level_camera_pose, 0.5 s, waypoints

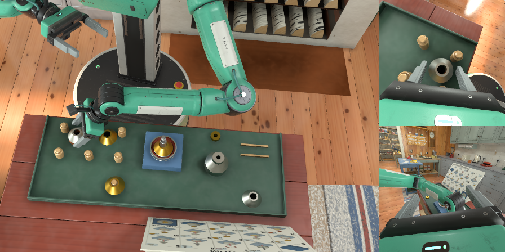R -203 916 750, 83 7 -55, -52 -25 -82, 110. L -263 1192 614, -57 82 -11, -19 0 98, 68. Base. Camera 1233, 6 88 48, 100 -7 0
R449729437583507445448475418110 L434798404443582489481500598068 B500500500

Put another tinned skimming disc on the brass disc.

L434798403443582489481500598021
